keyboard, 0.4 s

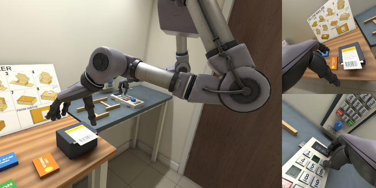R -94 395 1139, -4 100 3, -80 -4 60, 26, tips 15 26 125, 22 67 126, 5 66 125, -11 40 66, -27 37 59. L -174 255 429, 0 100 0, 97 0 -24, 96, tips 15 12 123, 26 -105 124, 5 -106 125, -16 -106 122, -40 -102 103. Base. Camera 443, 4 32 94, 99 -13 0

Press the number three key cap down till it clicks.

R> d1 r21 w5 z3 thumb 0 -5 0 index 0 4 0 middle 0 5 0
